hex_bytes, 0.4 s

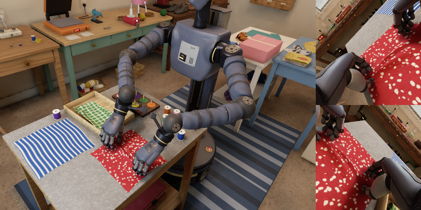R -134 730 694, -1 100 -2, -49 -2 -87, 32, tips 15 25 124, 21 73 126, 4 71 126, -13 70 122, -27 72 110. L -6 730 574, -3 100 -2, 82 3 57, 20, tips 15 -32 124, 21 -67 125, 4 -67 125, -12 -62 121, -27 -65 110. Base. Camera 1525, 4 59 81, 100 -7 0

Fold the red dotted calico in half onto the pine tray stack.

8008008008008008009798067F480B8017E28018007EF7FF800800800800800800800800800800800800B3C7F487D8128017D78018007D98008017A08007FF7A1800800800800
